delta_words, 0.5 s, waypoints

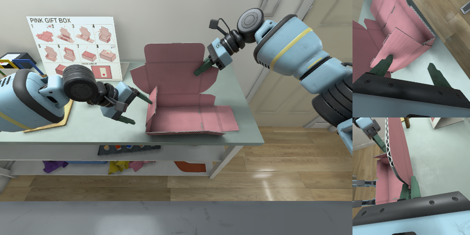R 81 304 451, -71 71 -6, -3 5 100, 2. L -136 388 320, 49 83 25, -66 55 -51, 93. Base. Head 0 53. Camera 1285, 0 80 60, 100 0 0

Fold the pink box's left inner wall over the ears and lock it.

R down 6 away 2 cw 1 close 2 L right 24 down 8 near 42 tipnear 7 ccw 29 tipright 5 open 9 B500500500
